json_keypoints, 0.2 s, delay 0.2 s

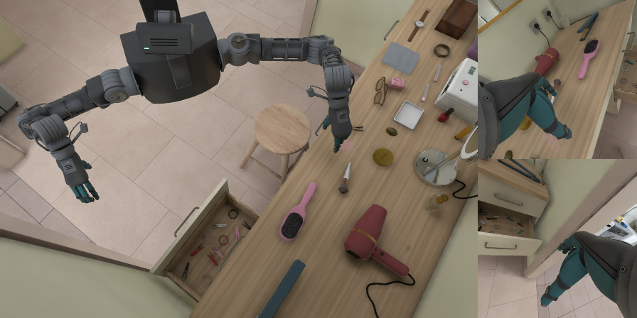R 391 -400 501, 0 0 -100, 100 0 0, 96, tips 15 -12 123, 21 106 124, 4 106 125, -13 107 122. L 528 412 512, 0 0 -100, -100 6 0, 55, tips 15 1 125, 16 -94 125, 6 -44 75, -10 -41 66. Base. Camera 894 -40 1489, -38 12 -92, 34 94 -2
{"right": {"points": [391.3, -399.9, 621.3, 333.3, -400.0, 501.3, 449.3, -399.9, 501.3], "thumb": [14.9, -12.0, 123.1], "index": [21.1, 105.6, 124.2], "middle": [3.9, 106.3, 125.3], "ring": [-12.6, 106.7, 121.6]}, "left": {"points": [527.7, 412.0, 632.4, 490.3, 414.4, 512.5, 564.8, 409.8, 512.4], "thumb": [15.4, 0.8, 124.6], "index": [15.5, -93.6, 125.3], "middle": [5.9, -44.0, 74.8], "ring": [-9.9, -40.6, 65.9]}, "base": [0.0, 0.0, 0.000]}

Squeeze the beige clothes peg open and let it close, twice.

{"right": {"points": [391.3, -399.7, 621.1, 333.3, -399.7, 501.2, 449.3, -399.6, 501.1]}, "left": {"points": [509.7, 501.6, 634.3, 485.8, 509.0, 514.3, 533.4, 494.2, 514.2], "thumb": [15.3, -16.5, 124.7], "index": [15.5, -74.3, 125.5], "middle": [5.8, -43.1, 75.3]}, "base": [0.0, -0.1, 0.000]}
